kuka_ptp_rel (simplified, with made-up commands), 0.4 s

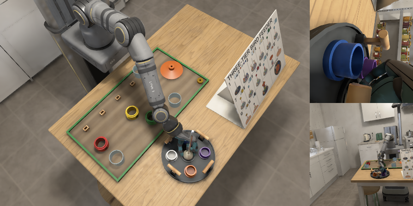R joints 2 72 -20 69 -50 -23 5, 683 -140 26, 41 -50 -76, 77 64 0, 23, tips 11 15 105, 13 63 105, 6 38 52. Torso joints 558. Base. Camera 811 -401 1001, -35 32 -88, 76 65 -7

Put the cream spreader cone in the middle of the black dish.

PTP_REL {A1 -1.56, A2 -3.14, A3 -0.64, A4 4.10, A5 1.43, A6 -0.44, A7 -1.25}
GRIP(37.7)
SET_thumb({thumb_x 0.7, thumb_y -10.7, thumb_z 0.0})
SET_index({index_x 0.0, index_y 13.3, index_z 0.0})
SET_middle({middle_x 0.0, middle_y -1.5, middle_z 5.1})
